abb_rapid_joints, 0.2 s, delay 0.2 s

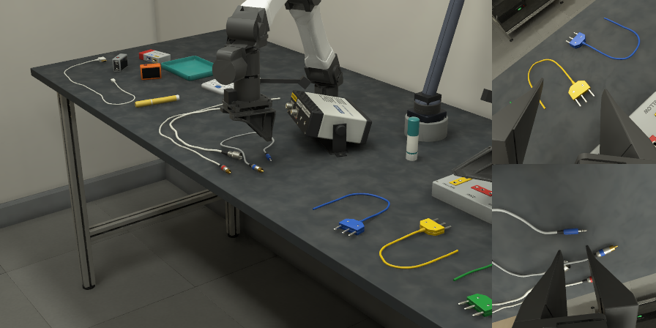R joints 25 29 81 67 89 37, 388 -114 862, 4 3 -100, 21 98 4, 31. L joints -58 -13 144 46 32 66, 292 361 916, 74 -42 -53, -65 -64 -40, 75. Camera 1372 1274 1544, -51 -76 -40, -82 57 -3
T_ROB_R: MoveAbsJ [25.1,29.1,81.2,67.0,89.2,37.3], vmax, fine, tool0;
T_ROB_R: g_MoveTo 30.6;
T_ROB_L: MoveAbsJ [-58.4,-13.4,144.3,45.7,31.9,65.7], vmax, fine, tool0;
T_ROB_L: g_MoveTo 75.0;

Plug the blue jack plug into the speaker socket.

T_ROB_R: MoveAbsJ [21.0,21.1,93.4,58.7,84.9,65.9], vmax, fine, tool0;
T_ROB_R: g_MoveTo 30.0;
